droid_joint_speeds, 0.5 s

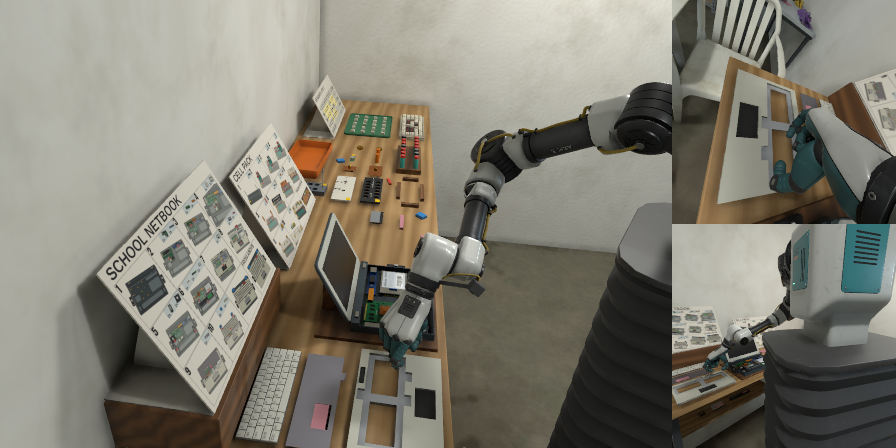R joints -34 56 109 31 -34 27, 327 -438 60, -1 0 -100, 100 2 -1, 24, tips 16 20 106, 16 74 108, 6 44 74, -10 40 66, -22 39 59. Torso joints 450. Base. Camera 1036 -113 810, -70 -51 -50, -60 80 3

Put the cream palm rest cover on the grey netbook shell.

[0.42, -0.16, -0.22, 0.95, -0.33, -1.54, 0.75, 0.000, 0.000, 0.000, 0.000, 0.000, 0.000, 0.000, 0.000, 0.000, 0.000, 0.000, 0.000, 0.000, 0.000, 0.000, 0.000, 0.000, 0.000, 0.000]
